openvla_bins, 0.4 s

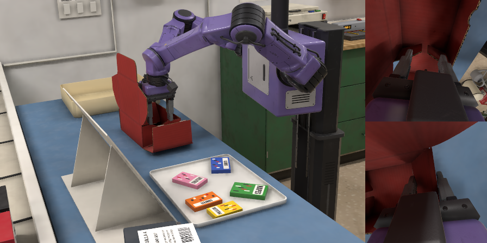R -168 -22 1714, -41 91 8, -45 -28 85, 47. L -75 -11 1559, 3 92 38, 92 -18 35, 61. Base. Camera 1481, -5 -94 -34

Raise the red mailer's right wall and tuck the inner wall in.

126 136 136 130 128 128 102 128 128 128 128 128 128 168 128 128 128
